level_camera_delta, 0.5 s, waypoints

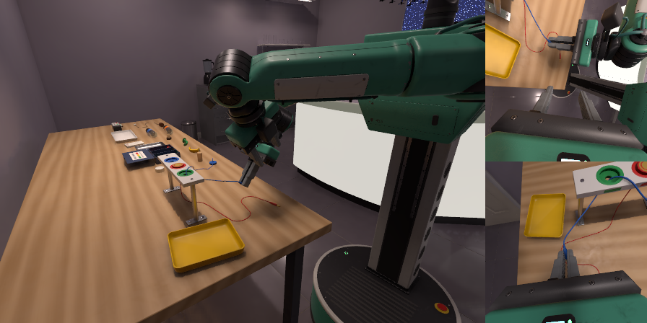R -2 323 645, -47 81 -35, -57 2 82, 6. L 51 191 533, 33 80 51, 66 -58 48, 52. Camera 432, -1 37 93, 100 3 0

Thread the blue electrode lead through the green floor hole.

R575494460509514491495 L474543518503461482496
